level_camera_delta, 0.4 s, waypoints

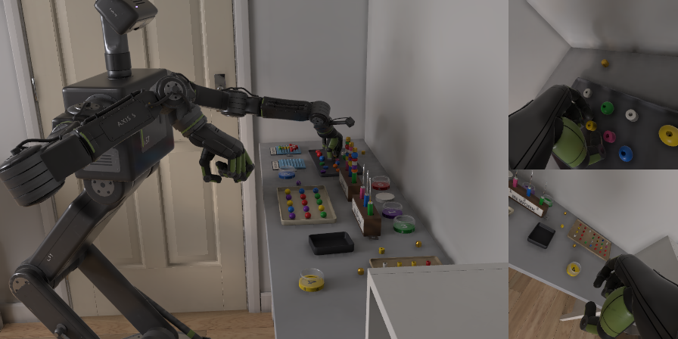R -71 421 1095, 0 100 1, 100 0 -9, 13, tips 17 27 106, 18 67 107, 7 44 74, -10 40 66, -21 39 60. L 263 657 1919, 0 100 0, -48 0 -88, 10, tips 18 -29 106, 18 -65 108, 7 -44 74, -10 -40 66, -21 -39 60. Base. Camera 660, -1 34 94, 100 4 0

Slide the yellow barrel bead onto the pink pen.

R500500500500500500501t500499500i500500500m500500500r500501500l500500500 L500507500500500500501t500500500i499499501m500500500r500499500l500500499 B500500500
